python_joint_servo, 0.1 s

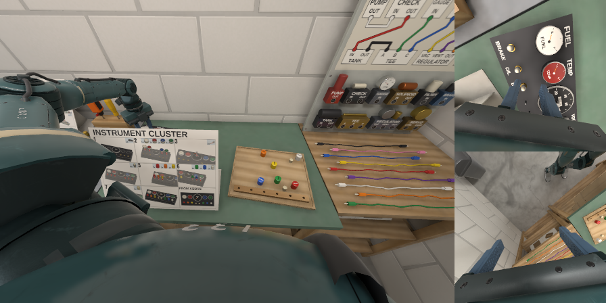R joints 18 120 -1 99 122 -102 8, 314 -475 445, 0 0 -100, 0 100 0, 110. L joints 88 77 -112 55 104 -70 -122, 391 660 110, 0 0 -100, 99 -13 0, 37. Torso joints 503. Base. Head 31 47. Camera 98 41 580, 58 35 -73, 52 -86 0
right.servo_j([0.308, 2.091, -0.015, 1.737, 2.124, -1.780, 0.140])
right.gripper.move(0.110)
left.servo_j([1.528, 1.338, -1.958, 0.958, 1.824, -1.215, -2.125])
left.gripper.move(0.037)
torso.move(0.503)
base.move(0.000, 0.000, 0.000)
head.move(0.541, 0.821)

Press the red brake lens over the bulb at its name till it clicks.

left.servo_j([1.551, 1.312, -1.939, 1.097, 1.753, -1.221, -1.868])
head.move(0.540, 0.820)
